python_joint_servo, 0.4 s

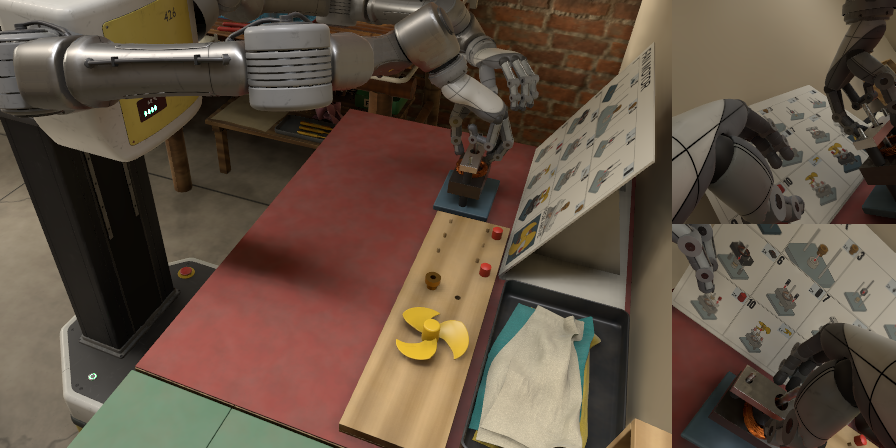R joints 101 17 -91 90 62 -75 100, 662 167 106, 0 -1 -100, 100 2 0, 38, tips 14 23 134, 26 77 135, 7 78 135, -11 43 71. L joints 26 68 -18 102 124 -27 -43, 690 326 119, 45 -58 -69, -54 43 -72, 39, tips 14 -23 134, 25 -79 136, 7 -79 135, -11 -80 132. Torso joints 563. Base. Camera 785 -778 677, -30 72 -63, 92 39 1
right.servo_j([1.760, 0.299, -1.595, 1.576, 1.080, -1.308, 1.752])
right.gripper.move(0.038)
right.move_thumb(0.014, 0.023, 0.134)
right.move_index(0.026, 0.077, 0.135)
right.move_middle(0.007, 0.078, 0.135)
right.move_ring(-0.011, 0.043, 0.071)
left.servo_j([0.450, 1.193, -0.315, 1.777, 2.171, -0.474, -0.754])
left.gripper.move(0.039)
left.move_thumb(0.014, -0.023, 0.134)
left.move_index(0.025, -0.079, 0.136)
left.move_middle(0.007, -0.079, 0.135)
left.move_ring(-0.011, -0.080, 0.132)
torso.move(0.563)
base.move(0.000, 0.000, 0.000)

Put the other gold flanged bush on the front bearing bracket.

right.servo_j([1.787, 0.313, -1.564, 1.579, 1.113, -1.330, 1.727])
right.move_index(0.026, 0.078, 0.135)
